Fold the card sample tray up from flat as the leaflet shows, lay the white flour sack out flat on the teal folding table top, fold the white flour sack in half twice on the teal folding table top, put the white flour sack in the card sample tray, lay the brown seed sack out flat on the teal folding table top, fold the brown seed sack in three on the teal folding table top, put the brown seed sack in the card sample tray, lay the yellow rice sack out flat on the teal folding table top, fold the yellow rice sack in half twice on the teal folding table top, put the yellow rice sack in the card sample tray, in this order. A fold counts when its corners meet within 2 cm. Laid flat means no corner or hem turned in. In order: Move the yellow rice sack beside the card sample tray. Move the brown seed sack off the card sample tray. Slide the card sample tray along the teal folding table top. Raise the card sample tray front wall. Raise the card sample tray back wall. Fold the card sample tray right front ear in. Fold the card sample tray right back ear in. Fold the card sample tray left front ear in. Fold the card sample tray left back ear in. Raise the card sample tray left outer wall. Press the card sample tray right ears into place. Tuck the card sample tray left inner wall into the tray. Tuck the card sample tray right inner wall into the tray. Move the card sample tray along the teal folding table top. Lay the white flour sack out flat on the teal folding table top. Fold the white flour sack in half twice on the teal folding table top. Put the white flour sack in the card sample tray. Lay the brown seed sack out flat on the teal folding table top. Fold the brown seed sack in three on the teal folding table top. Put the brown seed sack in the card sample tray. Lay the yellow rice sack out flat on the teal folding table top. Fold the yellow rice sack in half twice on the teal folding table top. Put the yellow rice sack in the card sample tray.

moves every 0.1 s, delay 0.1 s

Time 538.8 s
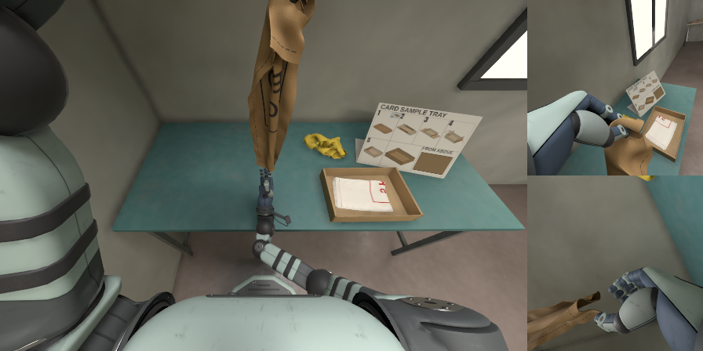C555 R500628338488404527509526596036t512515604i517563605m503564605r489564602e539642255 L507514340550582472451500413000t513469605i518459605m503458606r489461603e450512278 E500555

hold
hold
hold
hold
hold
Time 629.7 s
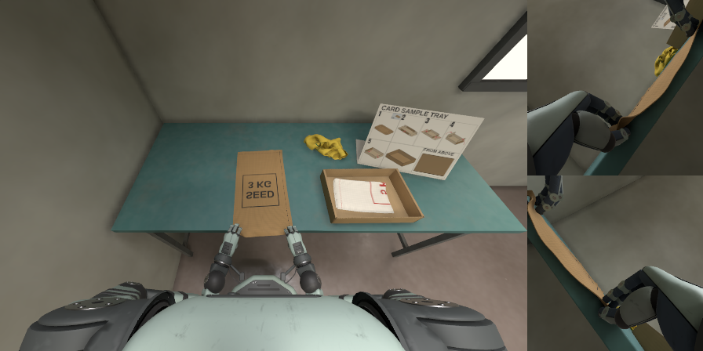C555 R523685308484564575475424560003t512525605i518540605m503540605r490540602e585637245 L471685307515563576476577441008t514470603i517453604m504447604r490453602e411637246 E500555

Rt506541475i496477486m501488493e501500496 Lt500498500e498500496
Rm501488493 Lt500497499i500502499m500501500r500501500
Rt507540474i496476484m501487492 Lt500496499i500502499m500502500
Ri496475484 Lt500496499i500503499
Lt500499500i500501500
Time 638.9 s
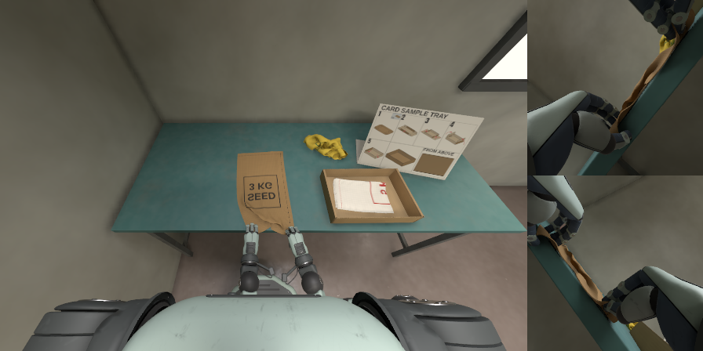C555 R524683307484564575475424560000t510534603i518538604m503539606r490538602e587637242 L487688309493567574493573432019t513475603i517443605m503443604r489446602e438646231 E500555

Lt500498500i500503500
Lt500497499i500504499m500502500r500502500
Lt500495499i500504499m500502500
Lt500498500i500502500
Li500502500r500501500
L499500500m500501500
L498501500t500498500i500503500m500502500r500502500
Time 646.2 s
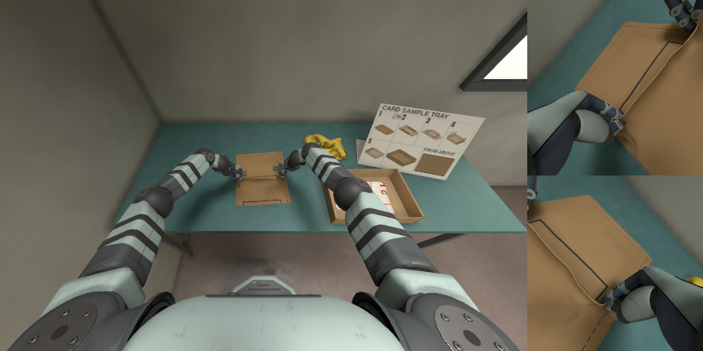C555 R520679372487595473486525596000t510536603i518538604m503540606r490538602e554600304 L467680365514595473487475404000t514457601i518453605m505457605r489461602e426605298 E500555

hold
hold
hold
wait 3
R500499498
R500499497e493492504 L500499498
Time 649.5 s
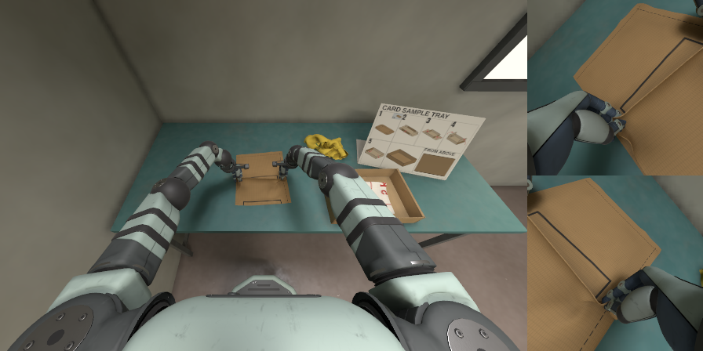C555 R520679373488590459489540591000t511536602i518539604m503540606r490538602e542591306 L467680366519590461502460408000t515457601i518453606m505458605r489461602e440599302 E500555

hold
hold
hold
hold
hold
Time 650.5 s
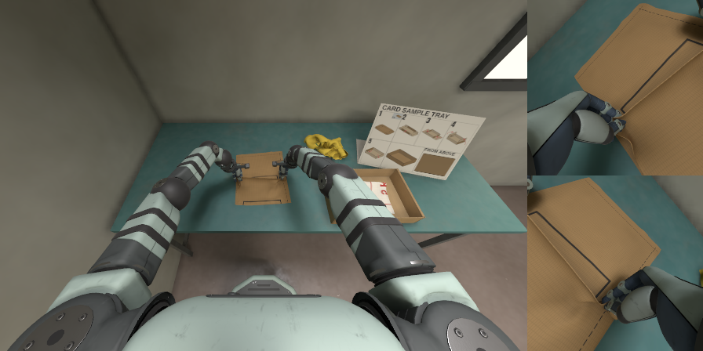C555 R519679373488592462489537592000t511536602i518539604m503540606r490539602e542590306 L467680366518592465502464407000t515457601i518453606m505457604r489460602e438600302 E500555

R501497501510501501500t502474502i501526501m500527499r500526501 L500497501510504499500t498532504i499482500m499476501r499476501
R500497502510501501500t502469502i498527499m500525499r501517499 L501497502510504500500t498536504i499479500m499477501r501484499
R500498502510501502500t501479501m500515499r501508498 L501497503511504500500t499522501i499486499r501490499
R501498503510501502500t500493500i498506499m500505500r500505498 L501498502511504499500t500508500i500495500m499495500r501494499e486510490
R502497502510501501500 L499497501510503499500t500501500
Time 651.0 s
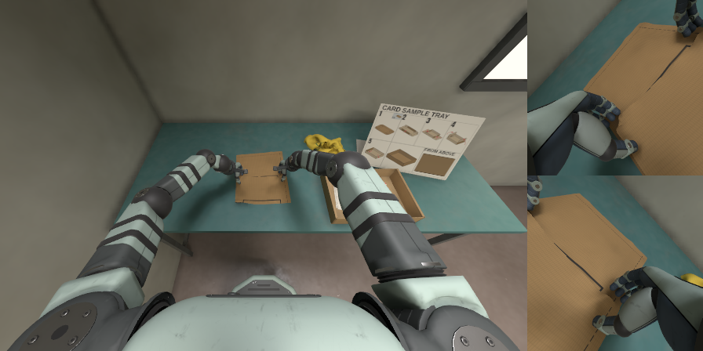C555 R520679376485597481490518598047t513510604i518569605m503569605r490565603e545581308 L467679369516597482495483402047t513491604i517431605m504431605r489434603e426605297 E500555

R508491501m500499500 L492492500506502499500t500499500m500501500
R516486499502501500500t500501500r500501500 L484487500i500501500
R520484499 L481483500t500499500
R520482498 L482481499
R520475498 L482475498
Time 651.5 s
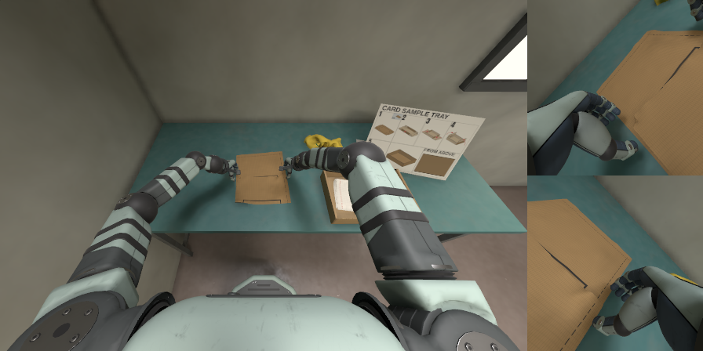C555 R526673377484598488491510599045t513510604i517568605m503568605r489568602e550574309 L460674370517598489492490401046t513490604i518432605m503432605r489431602e417605294 E500555

R519469497500499500500 L482469497e485489498
R518468492502498501500 L482467491501502500500
R516470483503495501500 L484470483503505500500
R515474472506491502500 L486475472506509498500
R513479463508488502500 L488480462508512497500
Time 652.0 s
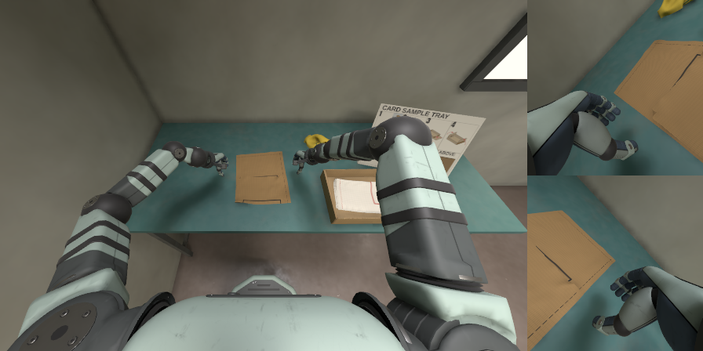C555 R536658372484598491485506599045t513510604i517568605m503568605r489569602e559557307 L451658365517598491487494401045t513490604i518432605m503432605r489431602e405599289 E500555

R512482458509487503500 L488482458509513498500e462498463
R512482457509487503500 L488483458509514498500e466495461
R513483458508487503500 L488483458509514497500e468489460
R511484462508488503500 L490484462508512497500e473487462
R507490476505492502500 L494491476505508498500e485491477
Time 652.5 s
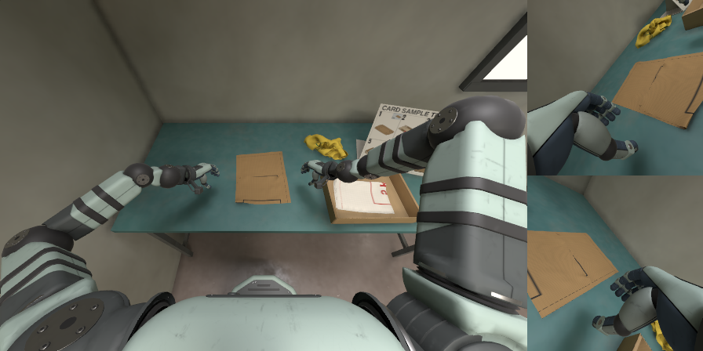C555 R543648351480598503462489592045t513510604i517568605m503568605r489569602e573543300 L444649344520598504463511408045t513490604i518432605m503432605r489431602e384595268 E500555

hold
L500500500
hold
hold
hold
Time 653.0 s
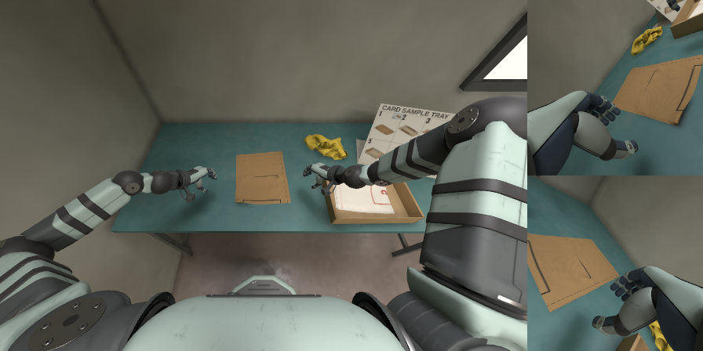C555 R544647348478597505458486590045t513510604i517568605m503568605r489569602e578541297 L444647340522597505459514410045t513490604i518432605m503432605r489431602e380593262 E500555

R501498497 L501498496
R502499497
hold
hold
L501499499
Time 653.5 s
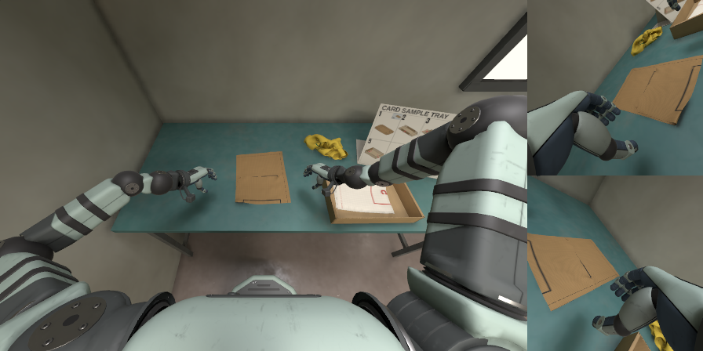C555 R544647347478597505458486590045t513510604i517568605m503568605r489569602e578541298 L444647340522597506459514410045t513490604i518432605m503432605r489431602e380593262 E500555

hold
R495504502500501499500t500497500i500502500m500503500r500503500 L505503502499498501500t500503500i500497500m500497500r500498500
R484516512499504496500t500494500i500506500m500506500r500506500 L516515513498494504500t500506500i500494500m500494500r500494500
R475526521497507494500t500491500i500509500m500509500r500509500 L526526522497491506500t500509500i500491500m500491500r500491500
R471530524496508494500t500489500i500511500m500511500r500511500 L530530526497490506500t500511500i500489500m500489500r500489500
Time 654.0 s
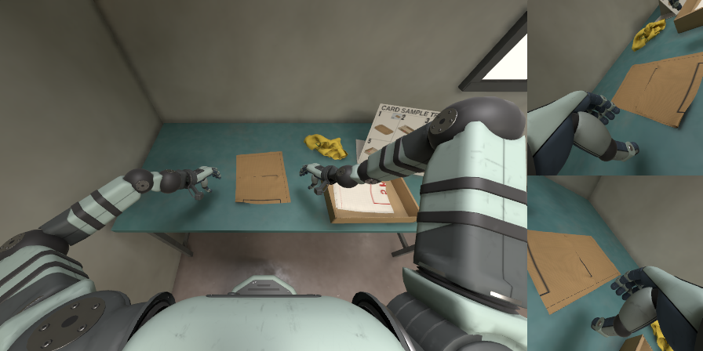C555 R539651352482598504461489591053t512507604i517572605m503572605r489573602e574543301 L448652345518598505464511408053t513493604i518428605m503428605r489427602e383595267 E500555

R471529524497508493500t500489500i500509501m500511500r500511500 L530529525497490506500t500511500i500489500m500489500r500489500
R471528522498508493500t500491500i500508500m500508500r500508500 L530528523497490507500t500509500i500492500m500492500r500492500e542522531
R472528521498508493500 L530527523497490507500
R471529522497508493500 L531528522497490506500m500498500
R473528521498507494500 L528528522498491506500
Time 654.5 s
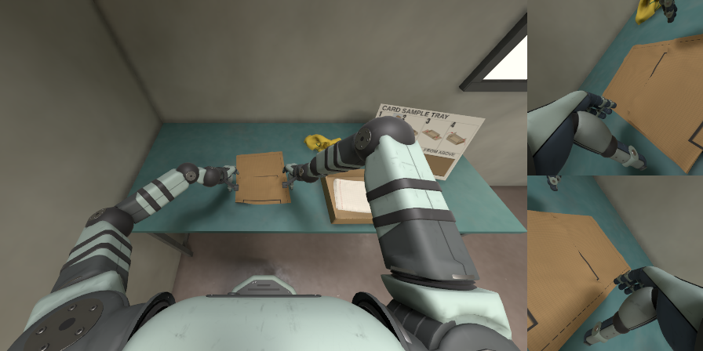C555 R523668364495600500475499597080t512493604i517585605m503585605r489586602e552557308 L464668358506600500481501402080t512507604i518414605m503415605r489414602e404607284 E500555

R480526515499505496500 L521527517498493505500
R488524509499503497500 L513524510499495503500
R495522503 L506521503e517509501
R499517494501501500500 L502517495
R502508481501501500500 L501509483501501500500
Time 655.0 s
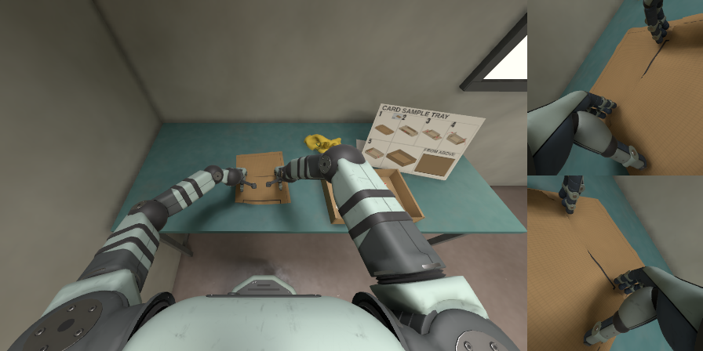C555 R516682369501600497482503598080t512493604i517585605m503585605r489586602e540575308 L471682364500600497490497401080t512507604i518414605m503414605r489414602e421612291 E500555

R503503470500502500500 L502502474500502500500
R504502465499502500500m501498501 L502500470500503500500
R504501465499502500500m501497501 L502499471500503500500e486506489
R504501466498502500500 L502500472500502500500
R504501466498502500500m500495501 L503500472500502500500
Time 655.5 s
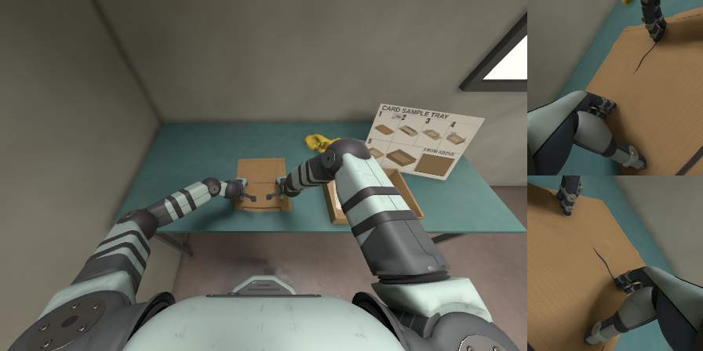C555 R517683355500600499486501599080t512493604i517586605m503589604r489586602e541571309 L473683351500600498486498401081t512507604i518414605m503414605r489414602e415615287 E500555

R504501466499503500500 L503499472500502500500
R504496470m500494502 L502494475499502500500
R503484481 L500483485e493499496
R507474489498499500500m500498500 L495474491500502500500e491496497
R516474484498494499500m500502499 L486474485499507501500e482490494
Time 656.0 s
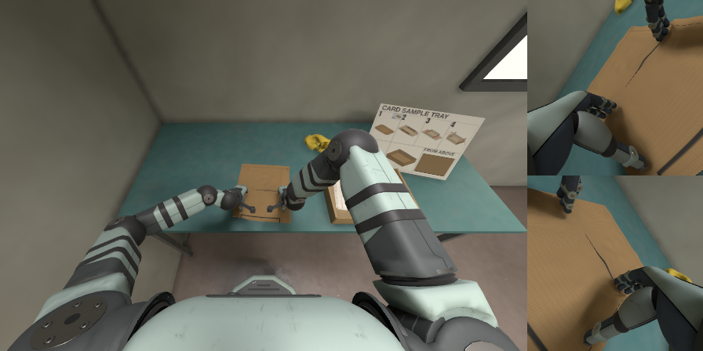C555 R518678342500600498489502599079t512493604i517586605m503583606r489586602e541565308 L473679340500600498483498401081t512507604i518414605m503414605r489414602e409615282 E500555

R524478476497490499500 L477478477498511501500e473486488
R529479471497488500500 L472480472497512501500
R530480469497488500500m500501500 L471481470497512501500
R530480469497488500500 L471481470497513501500
R525484474498489500500 L476484475498511501500
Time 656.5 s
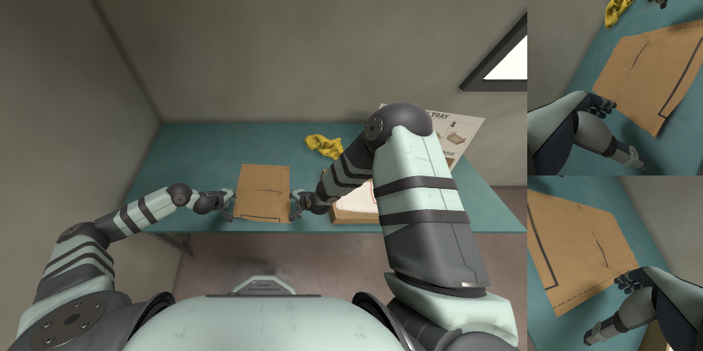C555 R532667329503600494469507595080t512493604i517586605m503585605r489586602e552549306 L460667326498600494464494407081t512507604i518414605m503414605r489414602e394607275 E500555

R514491486 L487491486
R504498496
hold
hold
hold
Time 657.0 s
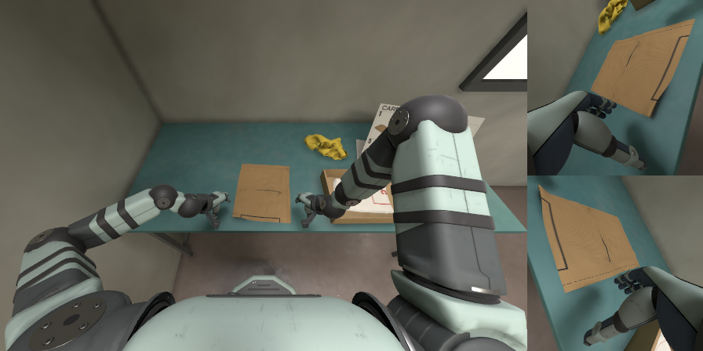C555 R537664324503600493462508592080t512493604i517586605m503585605r489586602e560545304 L455664321497600493457492410081t512507604i518414605m503414605r489414602e387601269 E500555

hold
R501500499 L501500499
R501500500 L501500500
hold
hold
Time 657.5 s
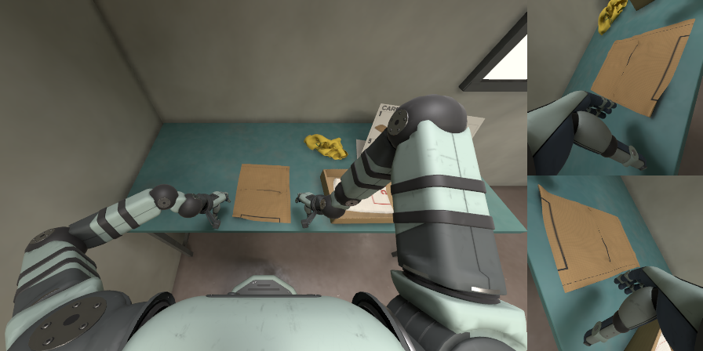C555 R537664324503600492462508592080t512493604i517586605m503585605r489586602e560545304 L455664322497600493457492410081t512507604i518414605m503414605r489414602e387601270 E500555

hold
R486509497498500499500t500502500i500497500m500499500r500499500 L512509502499499501500t500498500i500499500m500501500
R472519495497500499500t500505500i500494500m500495500r500496500 L524519505497497501500t500495500i500503500m500505500r500504500e524521517
R467523495497500499500t500508500i500491500m500492500r500492500 L527523508497496501500t500492500i500506500m500508500r500507500
R470523496498500499500t500510500i500490500m500490500r500490500 L525522507497496501500t500490500i500509500m500510500r500510500
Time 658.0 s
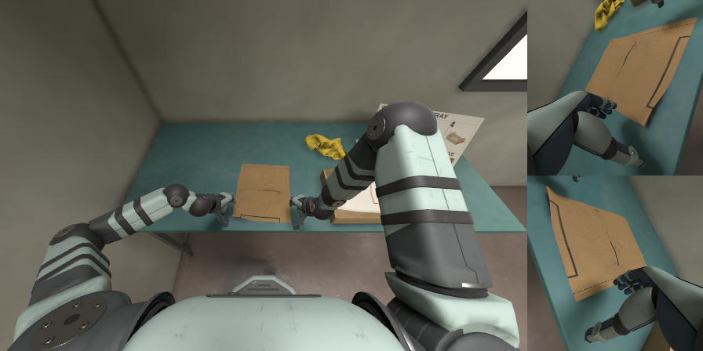C555 R529669323504599489462511592072t513497605i517581605m503582605r489583602e553549306 L461670324496599489460489409074t513504605i518417606m503417605r489416602e392606274 E500555

R479521496499500499500t500510500i500490500m500490500r500489500 L519520504498497501500t500490500m500511500r500510500
R489519496t500511500i500490500m500489500r500489500 L510519501t500489500i500507499m500511500r500511500
R496518497500500500500t500505500i501494500m500493500r500495500 L504518499t500494500i500508499m500507500r500510500
R499517497t500504500i501495500m500495500r500495500 L501516496501499500500t500495500i500510500m500505500r500504500
R501510490502500501500t500504500i500497500m500496500r500496500 L500511484502500499500t500496500i500504500m500504500r500504500e494507487
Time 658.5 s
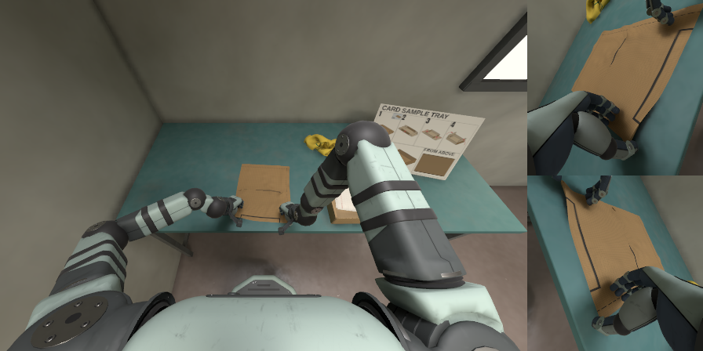C555 R521681321505599487463514592045t513510605i518567605m504568605r489569602e544560308 L468681325495599487463486408047t513490605i518430605m503432605r489432602e401612277 E500555

R502503481504500502500 L499504473504500499500t500501500i500501500m500501500e486505479
R503502475505500502500t500504500i500498500m500499500r500495500 L499501468506500498500t500490499i500505500m500503500r500506500e483502476
R503502477507500502500t501513498i500492499m500496499r500494500 L499502470507500497500t500499500i500502500m500501500r500501500e482501475
R502503485510500503500t500501500i500499500m500500501r500499500 L499502480510500496500t500495500i500503500m500502500r500501500e486504474
R501504493513500504500i500502501m500500501r500503500 L500503490513500496500t500502500i500499500m500501500r500498500e491506476
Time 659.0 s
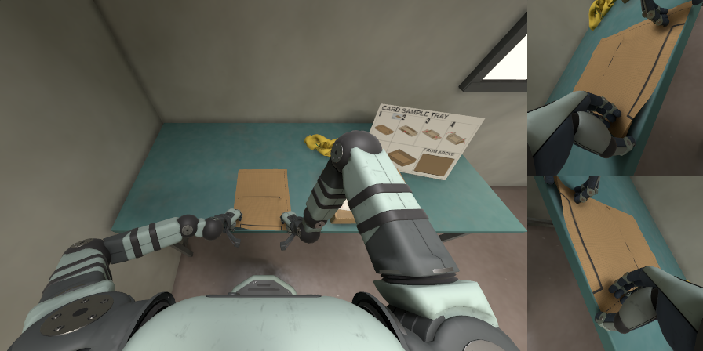C555 R522683313502600498462503593030t513519604i518561605m504563604r489561602e544566309 L468683313499600497463497407036t513484604i518436605m503435605r489436603e394614267 E500555

R502504496515500505500i500505501m500502501 L499504495515499495500e497508480
R503506496517501505500i500505501 L499505497517499494500e502512482
R504506496519501505500 L498505497520499494500e507517481
R503507496520501505500t500499500 L498506496522499495500
R501507497521500506500i500502500e477540483 L498506496522499495500
